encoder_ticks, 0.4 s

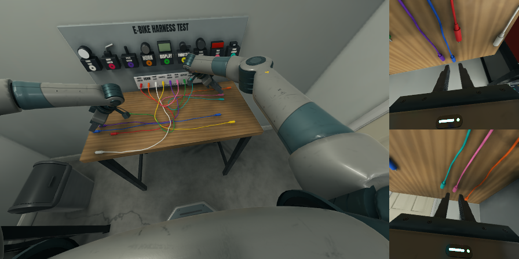R joints 85 10 -104 49 -119 104 -53, 780 -290 50, 1 -70 -71, 100 2 0, 28. L joints 95 40 -118 104 65 -104 150, 606 415 50, 7 70 -71, -99 10 0, 28. Torso joints 696. Base. Camera 129 -11 562, 58 -10 -81, -17 -99 0
3015,2166,868,2601,690,3227,1449,28,3132,2501,706,3233,2786,861,3758,28,696,0,0,2048

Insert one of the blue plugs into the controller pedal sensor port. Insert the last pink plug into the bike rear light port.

2987,2164,861,2577,679,3196,1450,28,3104,2494,688,3212,2763,891,3768,28,696,0,0,2048
